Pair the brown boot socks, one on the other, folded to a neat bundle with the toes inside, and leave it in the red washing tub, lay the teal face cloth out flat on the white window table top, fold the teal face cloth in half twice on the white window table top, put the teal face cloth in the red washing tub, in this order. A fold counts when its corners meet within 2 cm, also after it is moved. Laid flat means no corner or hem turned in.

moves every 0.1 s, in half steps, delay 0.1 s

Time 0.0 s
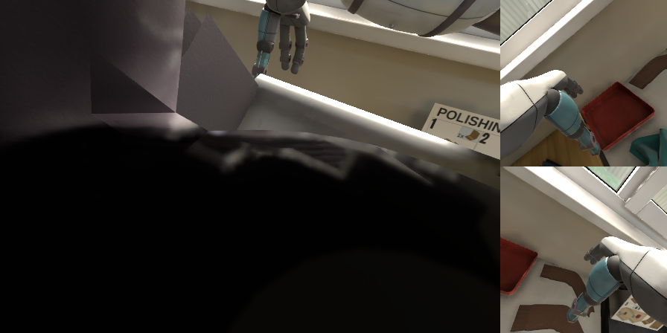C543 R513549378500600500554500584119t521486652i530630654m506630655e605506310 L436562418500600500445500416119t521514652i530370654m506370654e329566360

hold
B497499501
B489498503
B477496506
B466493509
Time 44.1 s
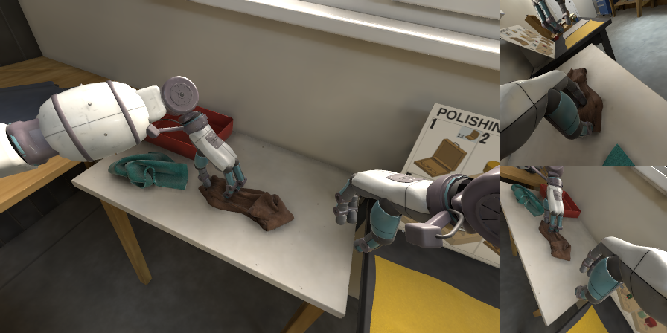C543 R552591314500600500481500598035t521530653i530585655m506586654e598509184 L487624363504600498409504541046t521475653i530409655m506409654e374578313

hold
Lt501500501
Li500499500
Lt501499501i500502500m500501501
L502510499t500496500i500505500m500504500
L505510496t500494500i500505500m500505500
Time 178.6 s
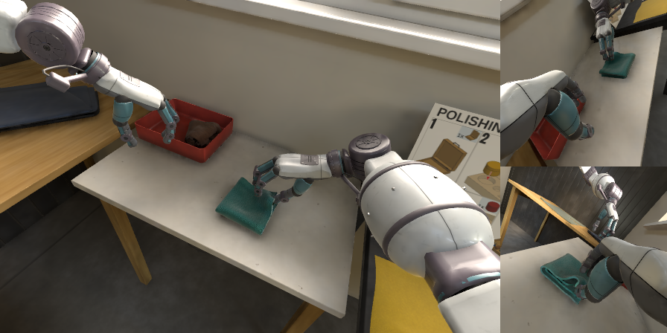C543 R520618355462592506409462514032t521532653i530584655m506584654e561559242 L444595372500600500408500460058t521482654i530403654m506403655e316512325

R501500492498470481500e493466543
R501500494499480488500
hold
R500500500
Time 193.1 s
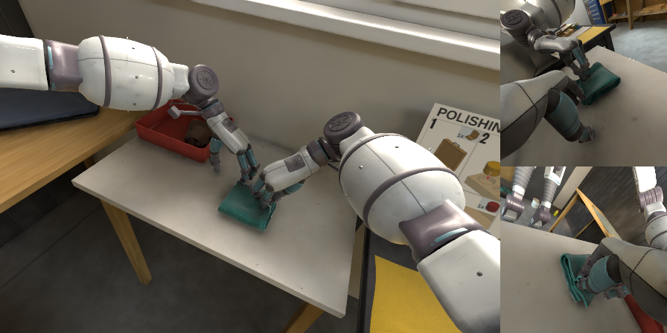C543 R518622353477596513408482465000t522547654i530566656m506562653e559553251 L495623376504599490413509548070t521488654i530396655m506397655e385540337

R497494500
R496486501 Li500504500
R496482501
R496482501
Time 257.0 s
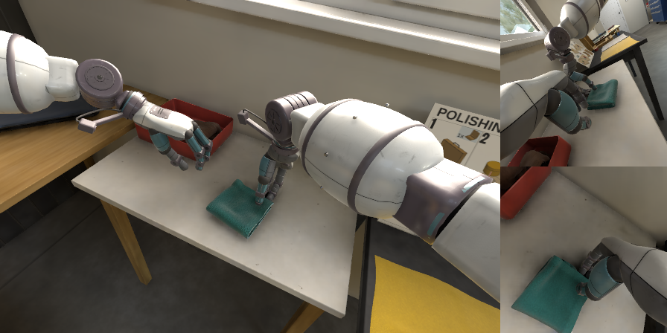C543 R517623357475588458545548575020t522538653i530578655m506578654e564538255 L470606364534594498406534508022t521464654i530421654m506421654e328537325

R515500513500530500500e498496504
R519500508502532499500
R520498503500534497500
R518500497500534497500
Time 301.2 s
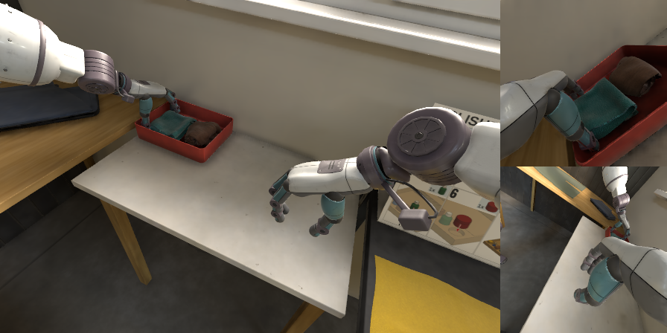C543 R530597321500600500413500548050t521523653i529593655m506593655e594502214 L431620435511598517446520418112t521508653i530375654m506376654e338517335

L507500515502500499500
L508498517
L505500514502500499500
L506498511e512496506
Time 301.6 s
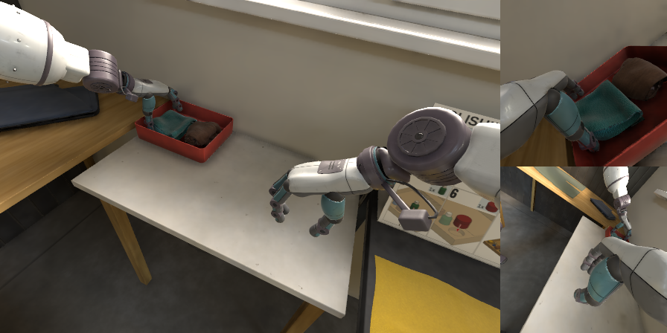C543 R530598321500600500413500549050t521523653i529593655m506593655e594502214 L433620438512598518446522419112t521508653i530376655m506376654e341518336

L502500506
hold
hold
hold
L496492485498500501500
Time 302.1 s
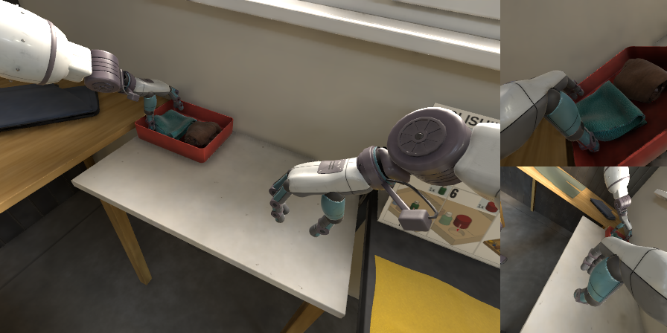C543 R530598321500600500413500548050t521523653i529593655m506593655e594502214 L434620439512597519446522419112t521508653i530376655m506376654e342518337

L492480473497500502500
L495460481498502501500
L504446495500506500500
L510442503500508500500
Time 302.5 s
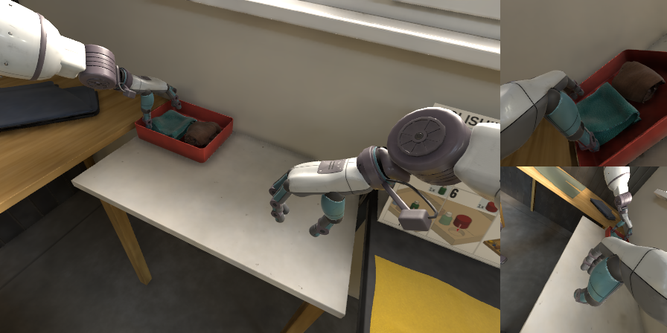C543 R530598321500600500413500548050t521523653i529593655m506593655e594502214 L433616436511598518446521419112t521508653i530376655m506376654e338515336

L512444506497508500500e511436511
L511452507497508500500e514440512
L509458508500506500500e512452509
L504480502e509474505
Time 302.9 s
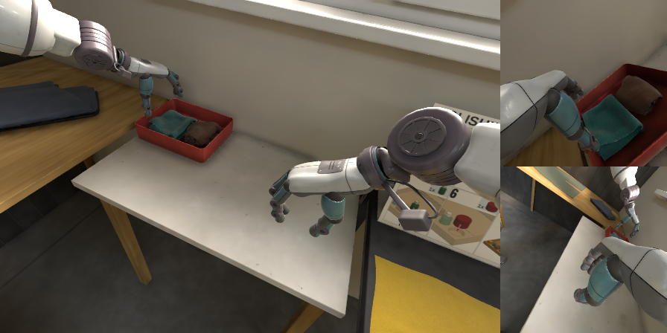C543 R530597321500600500413500549050t521523653i529593655m506593655e594502214 L435604437513598517441521422112t521508653i530376655m506376654e339503338

Le504490502
hold
hold
L499508506t500497500i500502500m500502500
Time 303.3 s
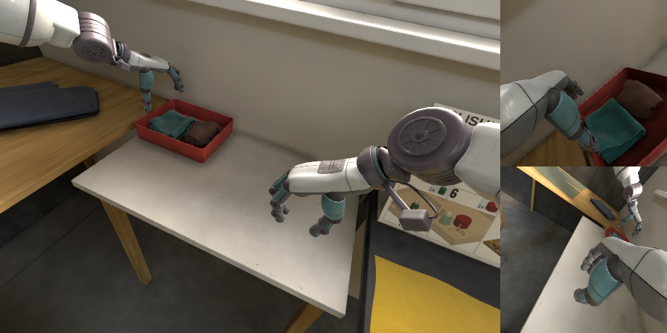C543 R530598321500600500413500548050t521523653i529593655m506593655e594503214 L435601437513598517440521423112t521508653i530376655m506376654e340500338

L497518510502498499500t500494500i500505500m500505500
L495526514503496498500t500491500i500508500m500508500
L496524518505496496500t500490500i500510500m500510500
L497524515505498496500t500495500i500505500m500505500
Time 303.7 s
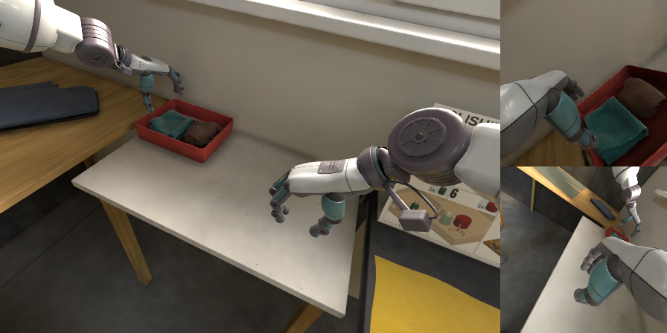C543 R530598321500600500413500549050t521523653i529593655m506593655e594503214 L435604439513598518441522422100t522502653i530381655m506381654e341503339

L498528507505500496500t500496500i500505500m500505500
L496532501t500496500i500502500m500501500
L496532498t500486501i500508501m500504500
L496528495t500499500i500501500m500502500
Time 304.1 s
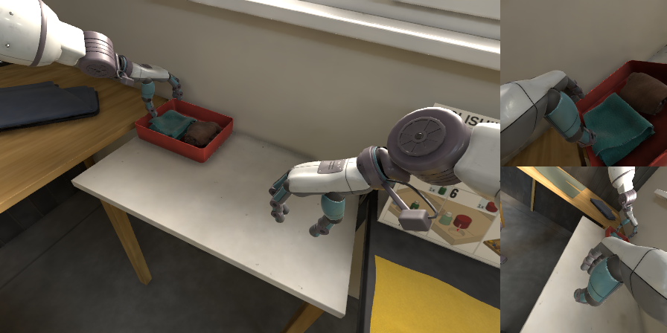C543 R530598321500600500413500548050t521523653i529593655m506593655e594503214 L434610441515597520442525422086t522495653i530389655m506388654e341511338

L497526492
L495520494
L495518491
L497512492
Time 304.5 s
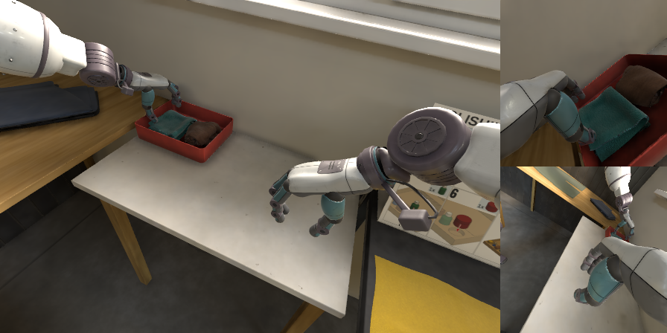C543 R530598321500600500413500548050t521523653i529593655m506593655e594503214 L434616440515597521442526422083t522493653i530390655m506389654e340516337

L498510494
Lt500501500
Lt500502500
hold
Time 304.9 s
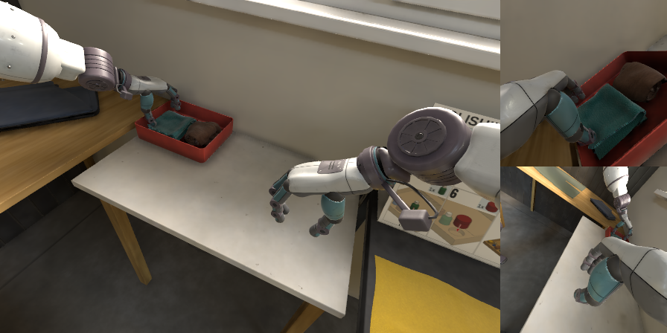C543 R530598321500600500413500549050t521523653i529593655m506593655e594503214 L433618439515597521442526422083t521493653i530390655m506389654e339518336

hold
L502480499498500501500
L504458495497500502500
L505440494497500502500
L504440489495502504500e499432508
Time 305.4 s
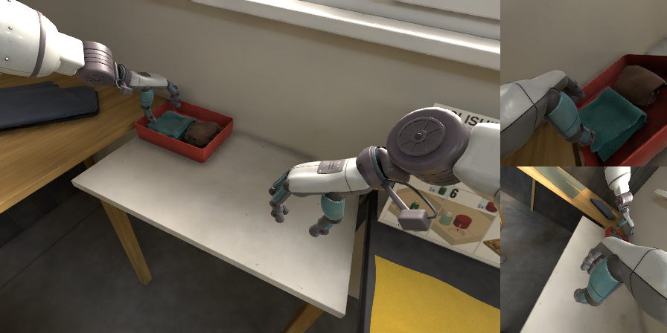C543 R530598321500600500413500548050t521523653i529593655m506593655e594503214 L434613438515597520442524422084t521495653i530390655m506390654e338513336

L505446491495504504500t500499500
L505458494497504502500
L502478496
hold
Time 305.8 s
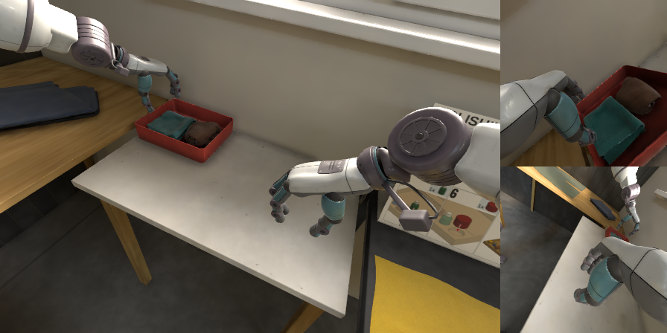C543 R530598321500600500413500548050t521523653i529593655m506593655e594503214 L435602436513598517440521423084t521494653i530390655m506390654e338502338

hold
hold
hold
hold
L504512495t500504500i500496500m500497500
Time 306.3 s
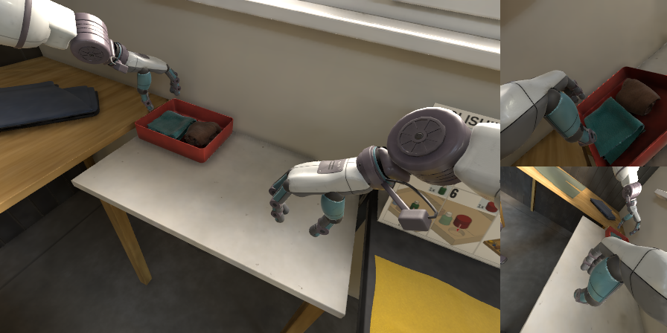C543 R530598321500600500413500548050t521523653i529593655m506593655e594503214 L434601436513598517440521423084t521494653i530390655m506390654e338501338

L505526494497498500500t500507500i500493500m500493500
L502542493496496501500t500510500i500490500m500490500
L501548494497496502500t500511500i500490500m500489500
L499554496498496501500m500493500
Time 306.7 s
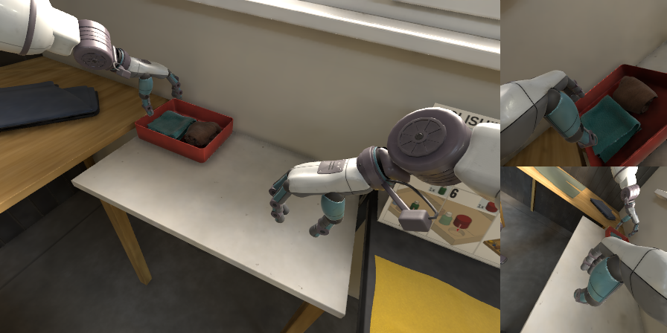C543 R530598321500600500413500549050t521523653i529593655m506593655e594503214 L435606435512598515441520422098t521501653i530382655m506383655e339504338

L499550498500496500500
L497542500502496499500
L498532501e502528496
L497522500e502520496
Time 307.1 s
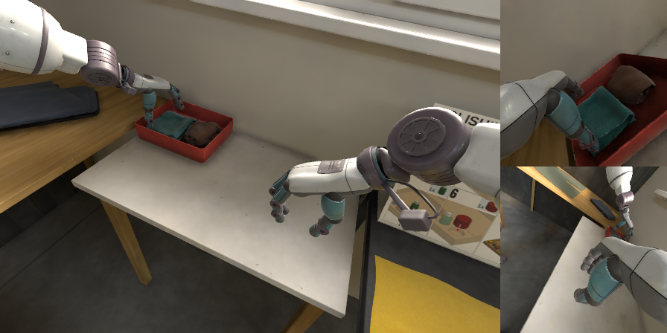C543 R530598321500600500413500549050t521523653i529593655m506593655e594503214 L435617434512598515443519420112t521509653i530376655m506376655e340513337

L500514500503500498500e499516496
L499510498e498512497
Le496508498
hold
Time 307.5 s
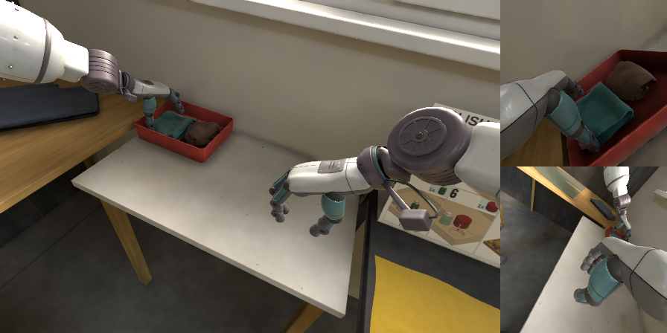C543 R530598321500600500413500548050t521523653i529593655m506593655e594502214 L435620434513598516444521420112t521509653i530376655m506376655e341516337

Lt500499500
L501500502
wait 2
L498502501t501500500
L497504502
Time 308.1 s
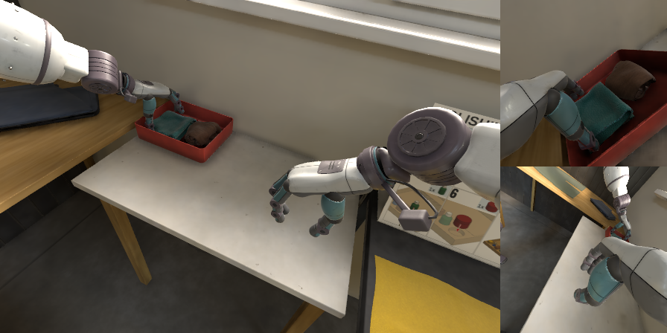C543 R530598321500600500413500548050t521523653i529593655m506593655e594503214 L435620434513598516444521420112t521508653i530376655m506376655e340516337

L494504505
L491502505
L489502506t499500500
L491502507
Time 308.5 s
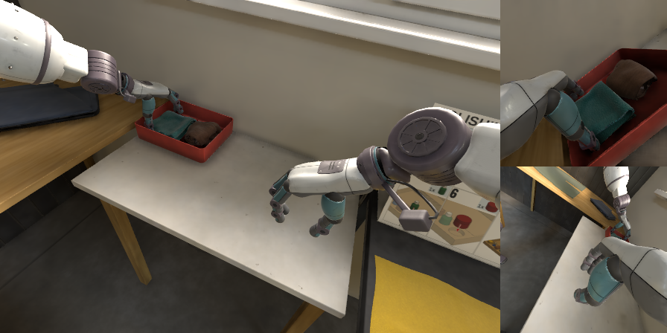C543 R530598321500600500413500549050t521523653i529593655m506593655e594503214 L434621435512598516444520420111t523508653i530376655m506376655e340516337

L492502506
Lt498500500
L497502502
hold
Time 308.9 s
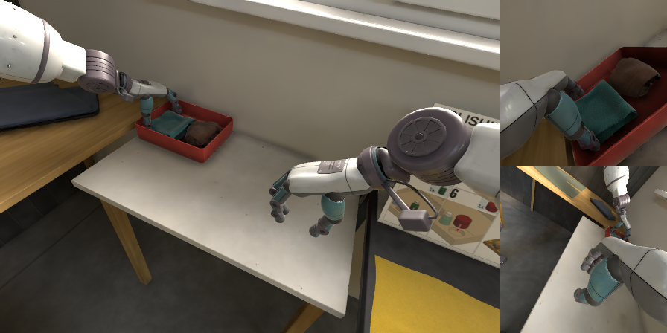C543 R530598321500600500413500548050t521523653i529593655m506593655e594503214 L432621435513598516444520420111t522508653i530376655m506376655e340515337

hold
hold
L498492501500500503500t498501500
L497486500499498506500
L496486495498496504500
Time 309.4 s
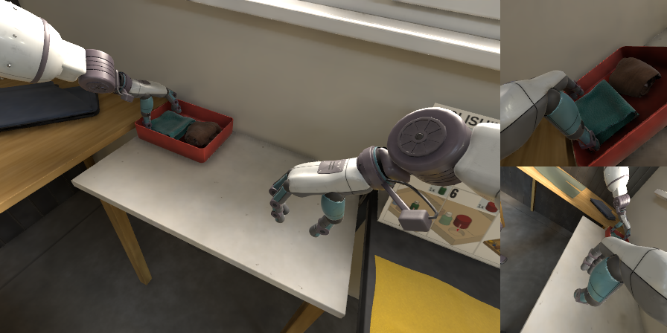C543 R530598321500600500413500549050t521523653i529593655m506593655e594503214 L432620436512598516444520420112t522508653i530376655m506376655e340514337

L493492488497496502500t500499500
L495498486
L496506488500498500500t501500500
L498514491503500498500
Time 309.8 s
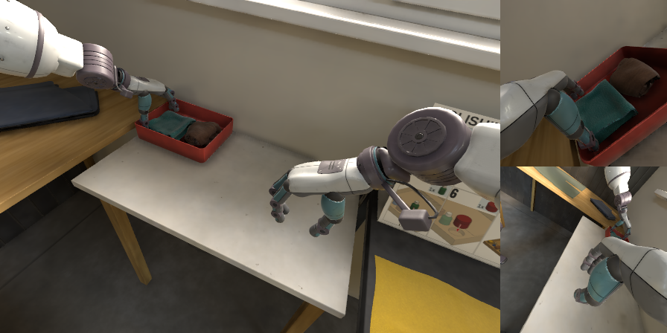C543 R530597321500600500413500548050t521523653i529593655m506593655e594503214 L430618434509598515445517418111t521508653i530376655m506376655e338513337

L500514497505500496500
L500510503
L503504510503500498500
L505500514
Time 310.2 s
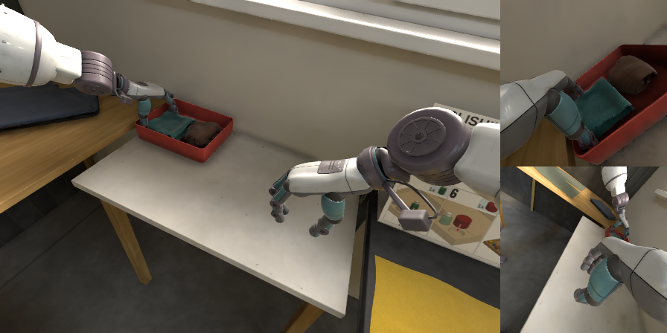C543 R530598321500600500413500549050t521523653i529593655m506593655e594503214 L430621433510598517446520418112t521509653i530376655m506376655e336517335

L505500514502500499500
L505498514
L505500509502500499500
L504500505
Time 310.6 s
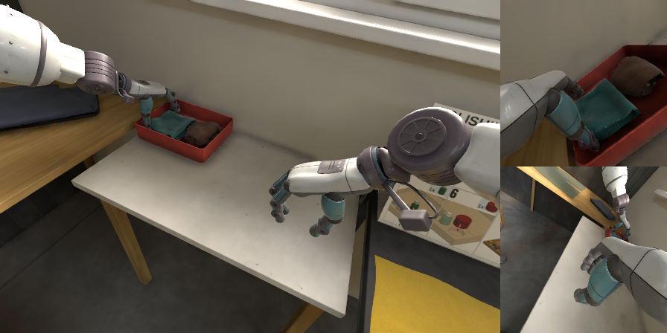C543 R530598321500600500413500549050t521523653i529593655m506593655e594503214 L431621436511598518446521418112t521509653i530376655m506376655e339518336

hold
hold
hold
L496490488498500501500
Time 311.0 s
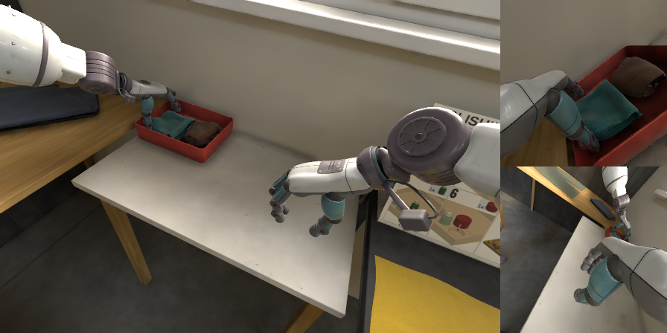C543 R530598321500600500413500548050t521523653i529593655m506593655e594503214 L432621437512597519446522419112t521509653i530376655m506376655e339518336

L496478478497502502500
L502460486497504502500
L508448501498506501500e505444509
L513442510500508500500
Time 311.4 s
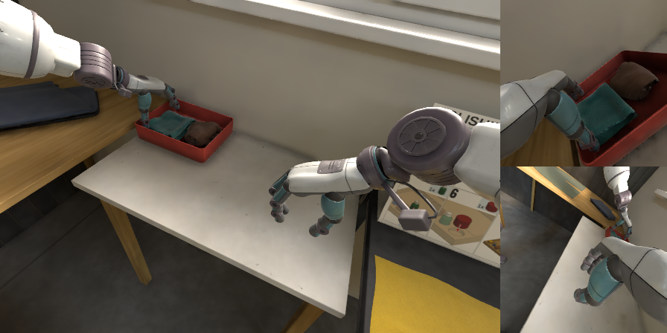C543 R529597321500600500413500548050t521523653i529593655m506593655e594503214 L432615434511598517444520419112t521509653i530376655m506376655e336514336

L514442512500508500500
L512452509499506498500
L509460508499506498500
L504480505500504500500
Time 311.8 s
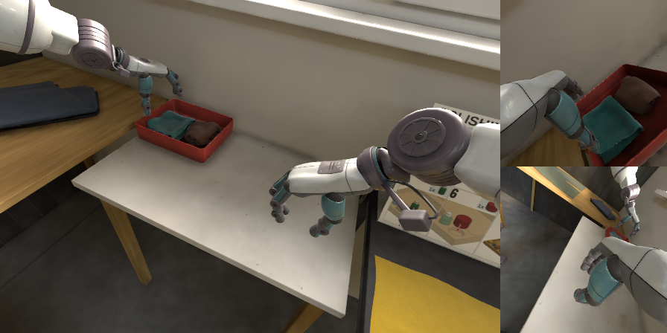C543 R530598321500600500413500548050t521523653i529593655m506593655e594503214 L435603436513598517440521422112t521509653i530376655m506376655e338503337

hold
L502502499
hold
L503500500
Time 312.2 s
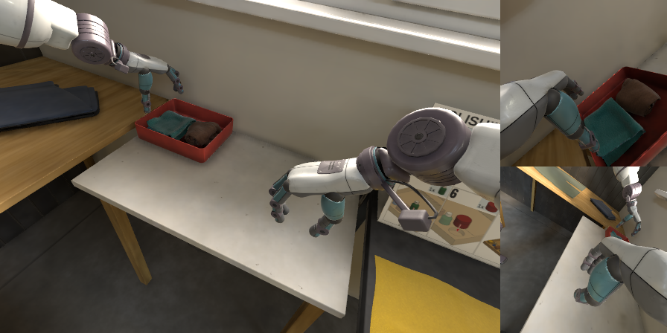C543 R530598321500600500413500548050t521523653i529593655m506593655e594503214 L435601436513598517439521423112t521509653i530376655m506376655e339500338

L518506497503500498500
L535514493506500495500
L549530488508498494500
L556540484509496493500
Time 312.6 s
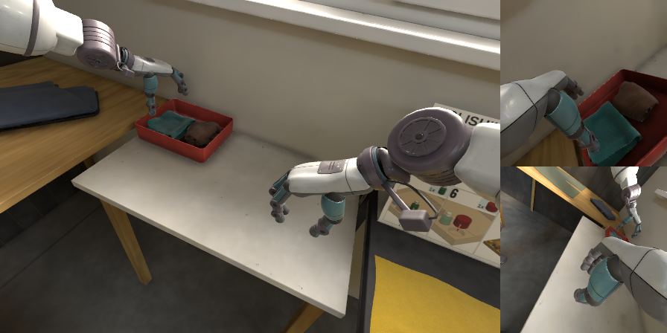C543 R530598321500600500413500549050t521523653i529593655m506593655e594502214 L440603435515597519440524424112t521509653i530376655m506376655e339505338

L551544484509494493500
L539538485508494494500
L526528488
L518520491e510518500
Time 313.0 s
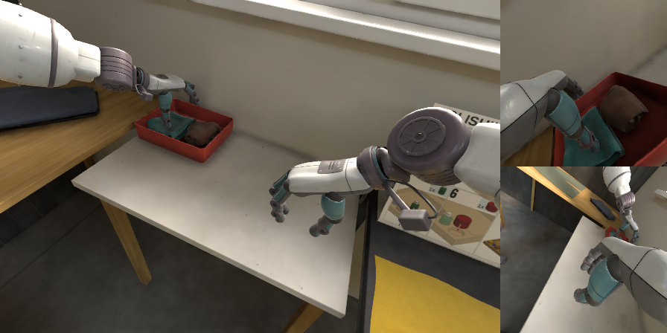C543 R530598321500600500413500549050t521523653i529593655m506593655e594502214 L450612432518595525444531423112t521509653i530376655m506376655e341522335

L517510492e510506503
L519506488e506508501
L519500488e506508501
L519502488e507506499
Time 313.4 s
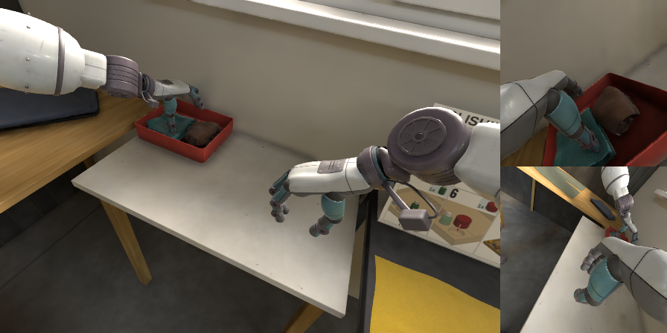C543 R530598321500600500413500549050t521523653i529593655m506593655e594503214 L454614430518595525444531423112t521509653i530376655m506376655e342526335

L520500490e507506499
L517500489
L509502493
hold
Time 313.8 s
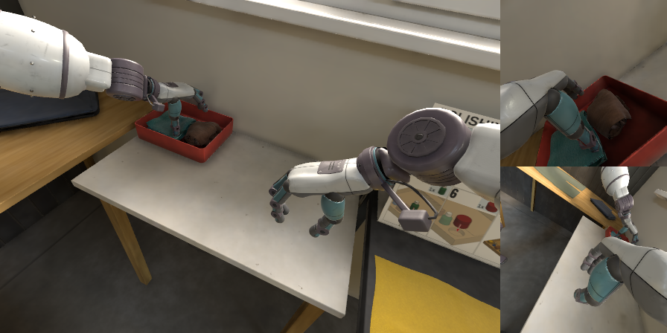C543 R530598321500600500413500548050t521523653i529593655m506593655e594503214 L458614428518595525444531423112t521509653i530376655m506376655e344527336

hold
hold
L503502498
L506504495
L508506494
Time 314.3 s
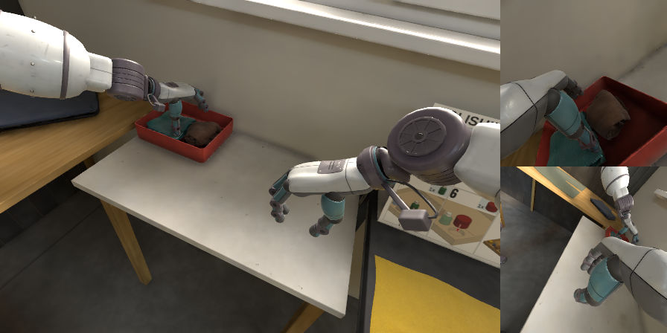C543 R530598321500600500413500548050t521523653i529593655m506593655e594503214 L458614427518595525444531423112t521509653i530376655m506376655e344527335

L506504495
L505502496
hold
hold
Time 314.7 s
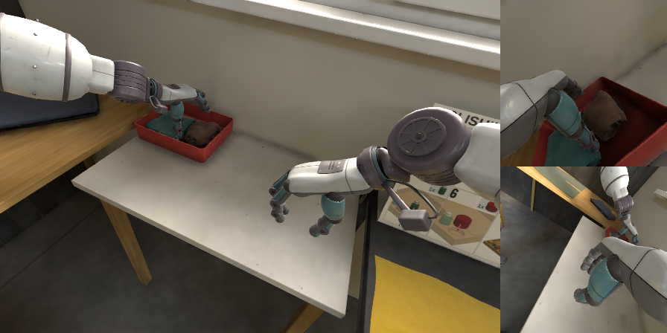C543 R530598321500600500413500548050t521523653i529593655m506593655e594503214 L460615427518595525444531423112t521509653i530376655m506376655e345528335

hold
L502482499497502500500
L503462498496502501500
L504442495497500502500
L503438488495500504500
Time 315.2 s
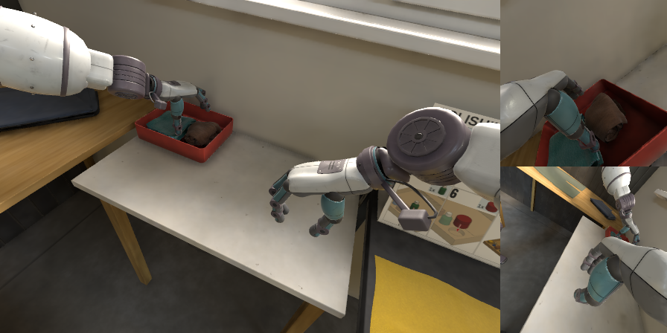C543 R530598321500600500413500548050t521523653i529593655m506593655e594503214 L460611426518595524444530423112t521509653i530376655m506376655e344525336

L501434484494500505500e488442507
L498436481494500505500e488442507
L498450481495500504500e490456503
L497468487
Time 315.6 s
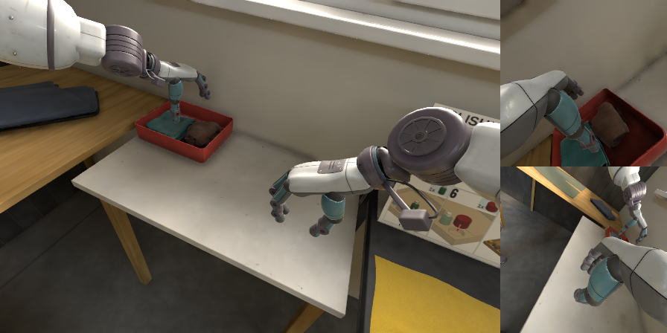C543 R530597321500600500413500548050t521523653i529593655m506593655e594503214 L460597423516597521443526422112t521509653i530376655m506376655e341514338

L499482496498500501500
L499498498
hold
hold
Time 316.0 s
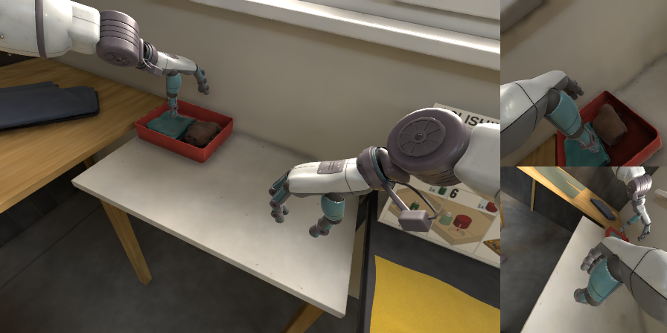C543 R530598321500600500413500548050t521523653i529593655m506593655e594503214 L459593421514597519443524422112t521509653i530376655m506376655e340511337

hold
hold
hold
hold
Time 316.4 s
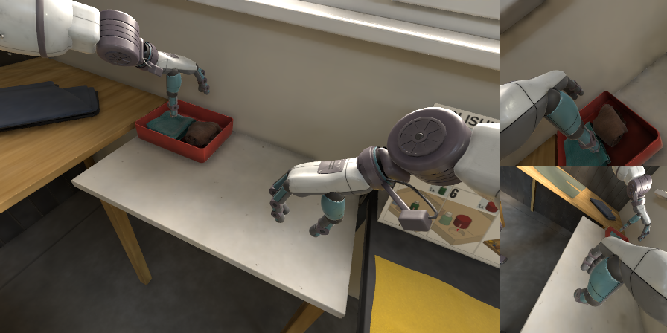C543 R530598321500600500413500548050t521523653i529593655m506593655e594502214 L459593421514597519443524422112t521509653i530376655m506376655e340510337

hold
hold
hold
hold
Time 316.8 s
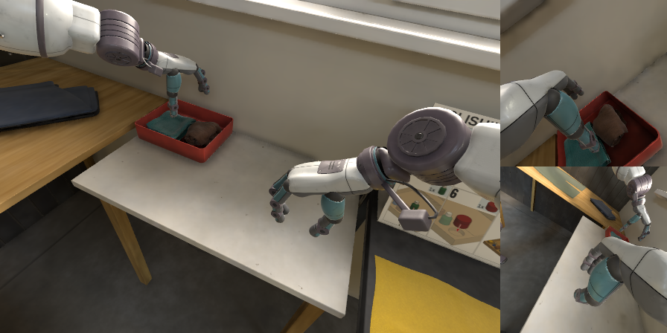C543 R530598321500600500413500548050t521523653i529593655m506593655e594502214 L459593421514597519443524422112t521509653i530376655m506376655e340510337

done
